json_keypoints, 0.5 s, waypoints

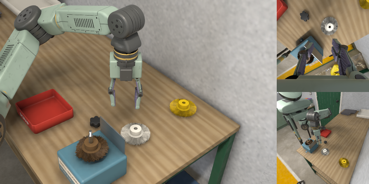R 623 -53 1026, 1 0 -100, 92 -39 1, 56. Base. Camera 312 -715 1610, 37 70 -60, 90 -44 4
{"arm": {"points": [621.7, -52.9, 1145.8, 587.6, -38.0, 1025.6, 657.5, -67.5, 1026.0]}, "base": [0.0, 0.0, 0.000]}

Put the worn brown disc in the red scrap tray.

{"arm": {"points": [506.3, -108.9, 1155.1, 471.5, -94.1, 1035.1, 541.4, -123.6, 1035.1]}, "base": [-0.1, 0.0, 0.000]}
